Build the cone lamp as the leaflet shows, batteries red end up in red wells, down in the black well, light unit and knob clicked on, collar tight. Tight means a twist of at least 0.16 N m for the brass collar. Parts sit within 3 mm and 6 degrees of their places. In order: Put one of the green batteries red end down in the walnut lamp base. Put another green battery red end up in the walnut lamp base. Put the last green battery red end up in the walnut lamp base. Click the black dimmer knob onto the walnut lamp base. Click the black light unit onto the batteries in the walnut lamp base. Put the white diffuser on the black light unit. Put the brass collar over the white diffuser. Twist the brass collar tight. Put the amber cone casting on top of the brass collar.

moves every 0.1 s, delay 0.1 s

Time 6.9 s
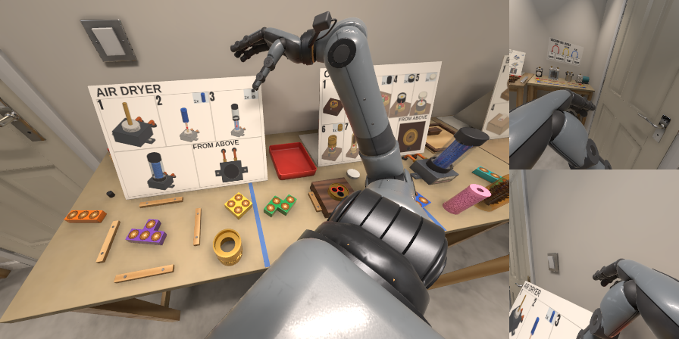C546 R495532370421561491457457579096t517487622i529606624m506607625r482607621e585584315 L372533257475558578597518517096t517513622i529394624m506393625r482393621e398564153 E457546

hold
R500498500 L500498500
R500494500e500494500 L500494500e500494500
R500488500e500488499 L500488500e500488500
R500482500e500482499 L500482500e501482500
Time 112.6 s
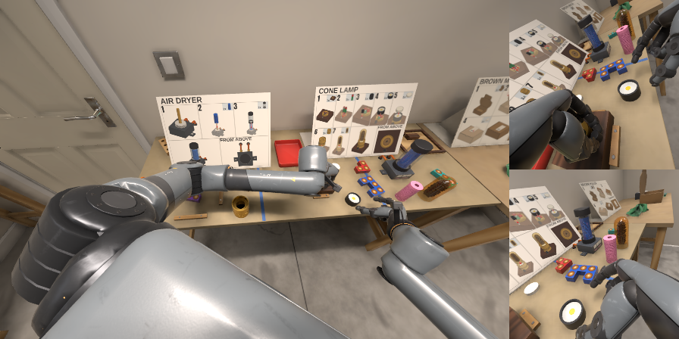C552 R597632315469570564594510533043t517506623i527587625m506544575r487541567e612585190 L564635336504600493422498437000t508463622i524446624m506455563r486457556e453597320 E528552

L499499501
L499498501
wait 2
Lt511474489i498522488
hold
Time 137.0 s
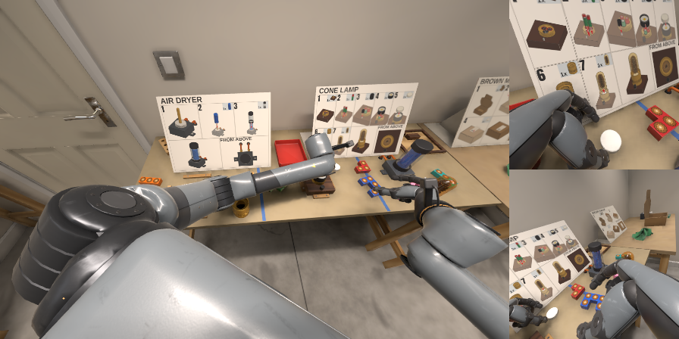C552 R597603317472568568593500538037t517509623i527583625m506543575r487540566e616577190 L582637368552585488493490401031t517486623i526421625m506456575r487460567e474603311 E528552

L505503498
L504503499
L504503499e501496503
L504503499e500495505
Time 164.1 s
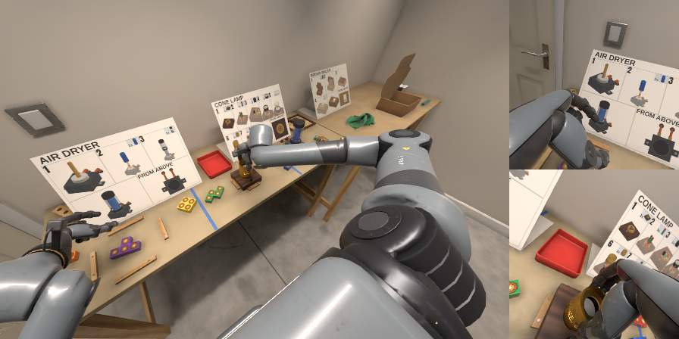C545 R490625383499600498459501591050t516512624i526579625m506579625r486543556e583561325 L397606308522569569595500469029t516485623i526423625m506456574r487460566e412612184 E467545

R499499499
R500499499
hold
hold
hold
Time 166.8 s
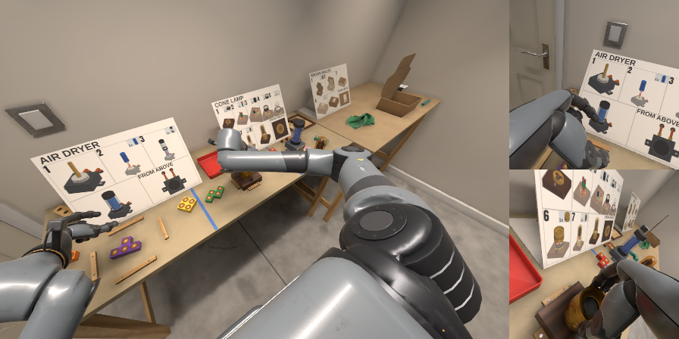C545 R490626383498600500566501575050t517512624i526579625m506579624r486543556e560578332 L397606308522569569595500469029t516485623i526423625m506456574r487460566e412612184 E467545

R501500499500508499500
hold
hold
R500501499499498499500t502521497i499489499m500490498
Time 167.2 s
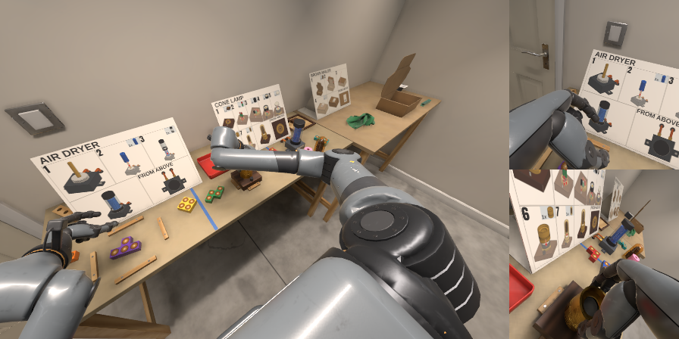C545 R490626383499600501572500569050t517512624i526579625m506579624r486543556e558579332 L397606308522569569595500469029t516485623i526423625m506456574r487460566e412612184 E467545

R500500498499497498500t501507500i500496500m500497500
R500500498500492499500t500499500i500501500m500501500
R500501499500485500500i500501500m500501500
R500500499500475500500t499498500i500501500m500502500e522489498
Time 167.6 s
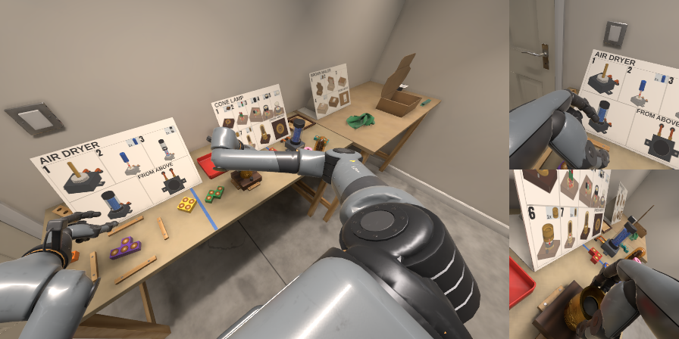C545 R490626383500600500563500577054t518510624i527581625m506581625r486543556e560578332 L397606308522569569595500469029t516485623i526423625m506456574r487460566e412612184 E467545

R500500499500467500500t499498500i500502500m500502500
R500500500500459500500t499495500i500505500m500505500r500499502e536479493
R500500500500453500500i501506500m500505500r500499505
R500499500500451501500t500498500i500504500r500499506
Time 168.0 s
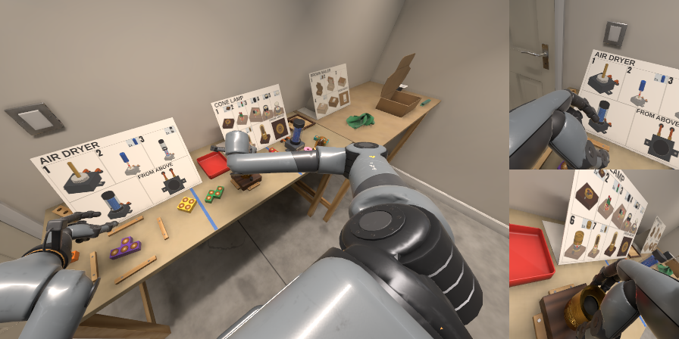C545 R490627383501600500511500599062t517506624i527585625m506585625r487542558e574570329 L397606308522569569595500469029t516485623i526423625m506456574r487460566e412612184 E467545

R500499500500450501500t500501500i500501500r500499505
R500498500500449501500r500499505e525470490
R500498500500450501500r500499504
R500498501500455501500r500499504
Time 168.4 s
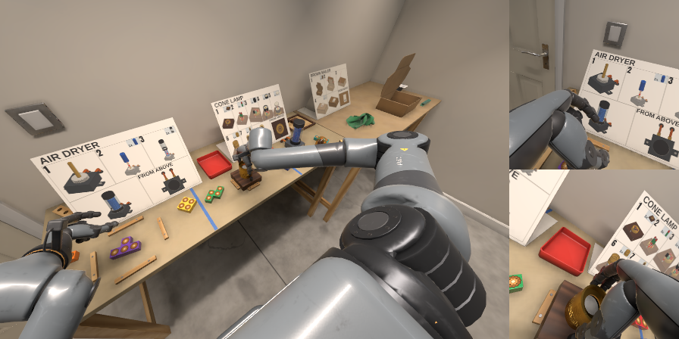C545 R490627382501600500440501580063t517507624i527587625m506587625r487541564e585559325 L397606308522569569595500469029t516485623i526423625m506456574r487460566e412612184 E467545

R500498500500460501500e500472503
R500498501500463501500e493472506 Le499500500
R500498502500466501500
R500499501500467500500
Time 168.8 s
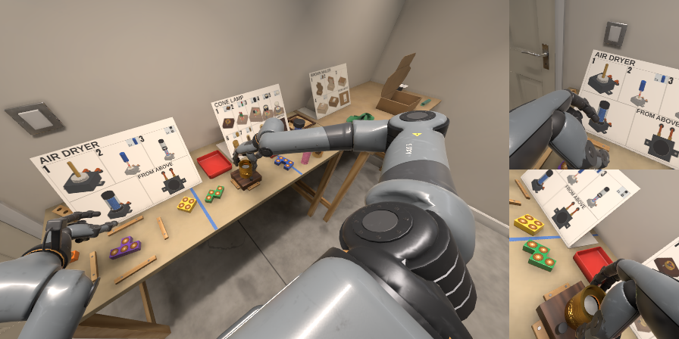C545 R491626383500600501407500536063t517507624i527587625m506587625r487540567e583549326 L397606308522569569595500469029t516485623i526423625m506456574r487460566e412611184 E467545

R500499500499465500500
R499499500499460500500
R498499499499455500500
R499499499500452500500
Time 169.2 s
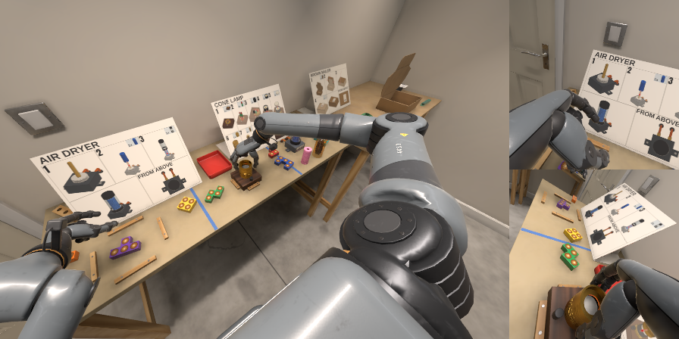C545 R490626383500600501402500479063t517507624i527587625m506587625r487540567e575555331 L397606308522569569595500469029t516485623i526423625m506456574r487460566e411611184 E467545

R499499500500450500500e458516516
R499500499499450500500
R499500499499450499500
R500501499500450498500e445503510
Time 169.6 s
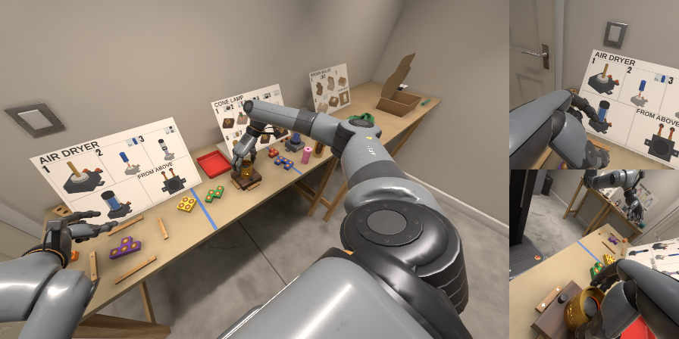C545 R490626383498600500441499419063t517507624i527587625m506587625r487540567e556561337 L397606308522569569595500469029t516485623i526423625m506456574r487460566e412611184 E467545

R500500499501449498500
R500499500501449499500
R500500500500454498500
R500499500500473498500
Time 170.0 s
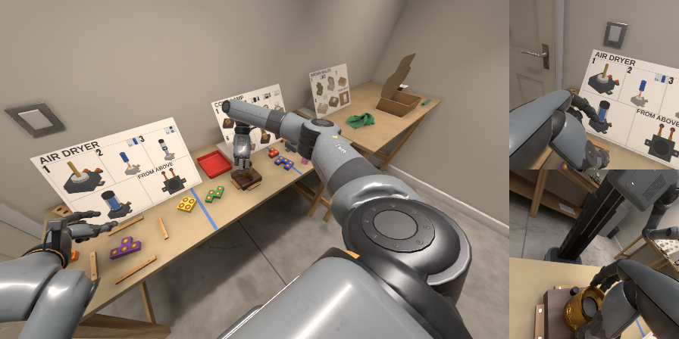C545 R490626383498600499510499400063t517507624i527587625m506587625r487540567e537562339 L397606308522569569595500469029t516485623i526423625m506456574r487460566e412611184 E467545

hold
R502500500501499499500
hold
hold
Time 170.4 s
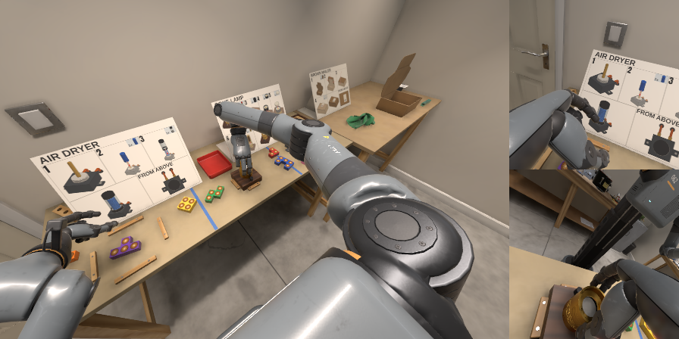C545 R490626383499600500518500402063t517507624i527587625m506587625r487540567e535562339 L397606308522569569595500469029t516485623i526423625m506456574r487460566e411611184 E467545

Rt500502500i500498500m500496500
R499499500500502500500t500504500i500497500m500495500
R500499500500506500500i500497500m500495500
R501500500500512500500t500499500i500496500m500495500
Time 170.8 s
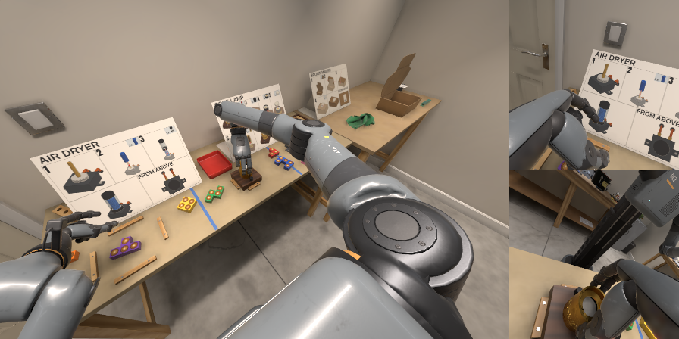C545 R490626383500600500514500401058t517509624i527584625m506582625r487540567e536562339 L397606308522569569595500469029t516485623i526423625m506456574r487460566e412611184 E467545

R501500500500522500500i500496500m500495500
R501500500500533500500t500498500i500496500m500494500e526498501
R501499500500542500500i500495500m500494500
R501499500500548500500i500495500m500499500
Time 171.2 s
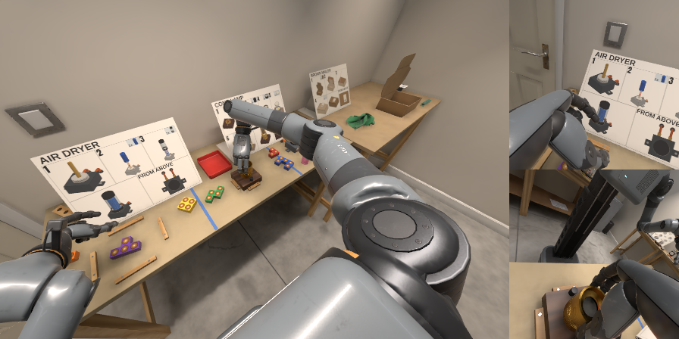C545 R490627383500600500469501405055t517507624i527580625m506578625r487540567e546562339 L397606308522569569595500469029t516485623i526423625m506456574r487460566e412611184 E467545

R501500501499550501500i500500499m500498499e552496492
R501500502500551501500t501510500i500496499m500494498r500500499
R501499502500551501500t501520499i499491499m500488497r500500497
R501499501500550501500t502527496i499487498m500485496e547481483
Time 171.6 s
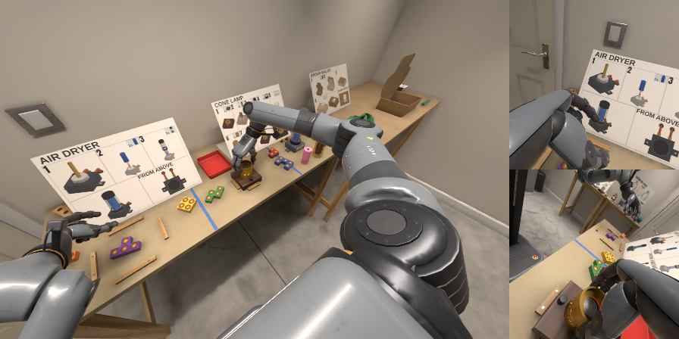C545 R490627382501600500413501451052t517509624i526578625m506578625r487540566e568559334 L397606308522569569595500469029t516485623i526423625m506456574r487460566e412611184 E467545

R501499501500548501500t501525496i499487498m500485496r500500497
R502499501501546501500t501526496i499486498m500483496r500500497
R502499501501541501500m500483495r500500497
R502499501501537501500r500500497
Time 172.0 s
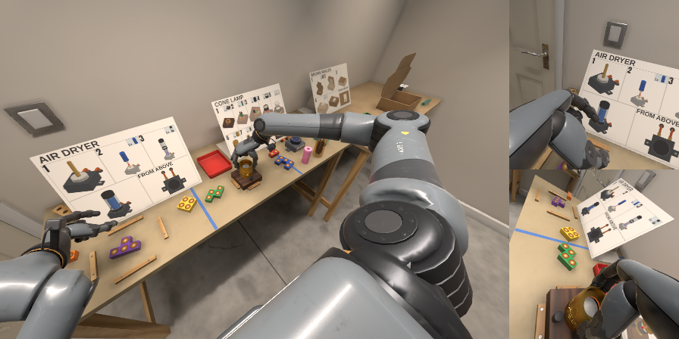C545 R490626382501600500401501515051t516511624i526578625m506578625r487540562e581550328 L397605308522569569595500469029t516485623i526423625m506456574r487460566e412611185 E467545

R501499501500534501500r500500497
R501499500500533501500
R501499500501534500500t502526496r500501497
R501499500501536500500
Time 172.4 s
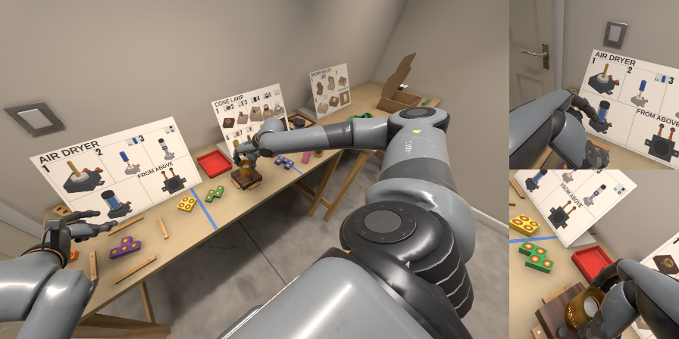C545 R490626382500600500421501561051t516511624i526578625m506578625r487541559e584549325 L397605308522569569595500469029t516485623i526423625m506456574r487460566e412611184 E467545

R501499499501540500500
R501500499501546500500
R501500499501550500500r500501499
R501500500500551500500
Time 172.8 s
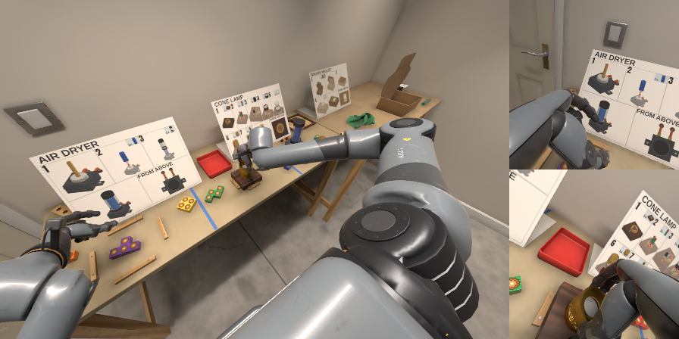C545 R490626383500600500474500597051t516511624i526578625m506578625r487542557e581557328 L397605308522569569595500469029t516485623i526423625m506456574r487460566e411611184 E467545

R500500499500551500500
R500500499500551499500
R500500499500551499500
R500500498500550499500
